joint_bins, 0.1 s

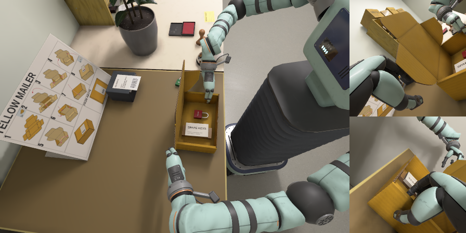R joints 43 46 -47 108 93 -59 -8, 426 -55 55, 6 20 -98, 23 95 21, 16, tips 13 19 104, 13 59 105, 5 36 60. L joints 53 33 -8 53 129 -98 -42, 597 197 143, 11 -49 -87, -19 85 -50, 21, tips 13 -16 104, 13 -63 106, 5 -36 63. Torso joints 318. Base. Camera 568 319 680, 1 -44 -90, -99 12 -7

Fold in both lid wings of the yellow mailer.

128 128 128 128 128 128 128 51 128 128 128 128 128 128 128 128 128 120 131 129 142 129 129 133 69 128 128 128 128 128 128 128 128 128 128 128 128 128
